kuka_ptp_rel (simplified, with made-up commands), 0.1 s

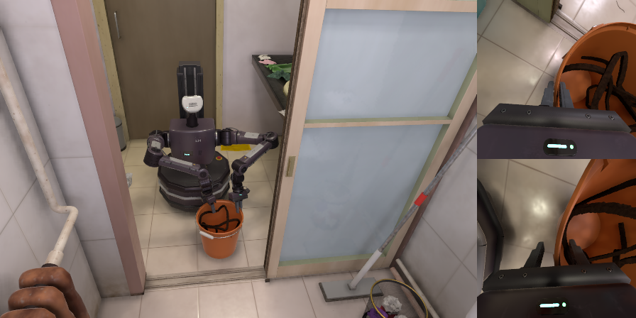R joints 103 2 -112 99 -57 3 -104, 400 101 205, 8 18 -98, 92 36 14, 50. L joints 114 64 -123 124 -64 -18 -7, 471 264 243, 39 4 -92, 42 -90 14, 11. Torso joints 30. Camera 1818 22 1556, -82 13 -56, 13 99 4

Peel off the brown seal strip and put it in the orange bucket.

R: PTP_REL {A1 -0.24, A2 -1.06, A3 0.40, A4 -0.58, A5 -0.67, A6 -0.11, A7 1.87}
R: GRIP(58.9)
L: GRIP(0.0)
